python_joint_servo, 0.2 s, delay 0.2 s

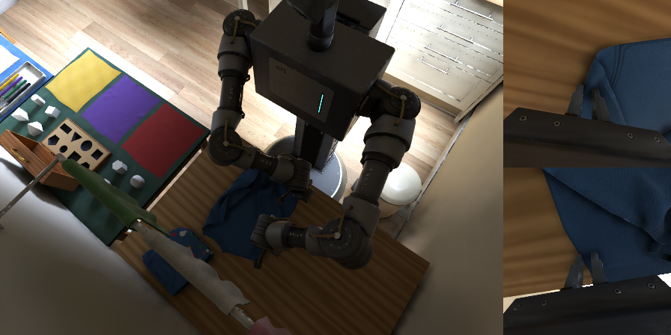R joints 79 -24 -111 91 -71 -7 25, 292 132 795, -7 3 -100, -1 -100 -3, 15. L joints 91 16 -123 93 -56 -1 -14, 515 156 796, 1 -1 -100, -1 -100 1, 16. Torso joints 737. Base. Camera 618 267 1949, -25 -28 -93, -60 79 -8
right.servo_j([1.378, -0.412, -1.932, 1.583, -1.237, -0.128, 0.432])
right.gripper.move(0.015)
left.servo_j([1.580, 0.277, -2.154, 1.615, -0.984, -0.018, -0.248])
left.gripper.move(0.016)
torso.move(0.737)
base.move(0.000, 0.000, 0.000)

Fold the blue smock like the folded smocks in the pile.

right.servo_j([1.368, -0.408, -1.926, 1.581, -1.250, -0.134, 0.426])
right.gripper.move(0.009)
left.servo_j([1.576, 0.266, -2.155, 1.603, -0.988, -0.013, -0.247])
left.gripper.move(0.010)
